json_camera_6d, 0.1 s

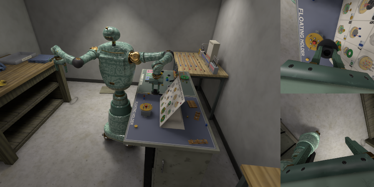R -805 -237 1567, -1 85 52, -93 -21 31, 110. L 126 -25 1257, -1 85 53, 99 10 -14, 32. Base. Camera 849, 1 -85 -52
{"right": {"position": [-0.805, -0.237, 1.567], "rotation": [-0.376, 0.480, -0.793, -0.927, -0.207, 0.314], "gripper": 0.110}, "left": {"position": [0.126, -0.025, 1.257], "rotation": [0.170, -0.523, 0.835, 0.985, 0.098, -0.140], "gripper": 0.032}, "base": [0.000, 0.000, 0.000]}

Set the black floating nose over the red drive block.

{"right": {"position": [-0.805, -0.237, 1.567], "rotation": [-0.376, 0.480, -0.793, -0.927, -0.207, 0.314], "gripper": 0.110}, "left": {"position": [0.087, 0.013, 1.242], "rotation": [0.144, -0.515, 0.845, 0.989, 0.085, -0.117], "gripper": 0.000}, "base": [0.000, 0.000, 0.000]}
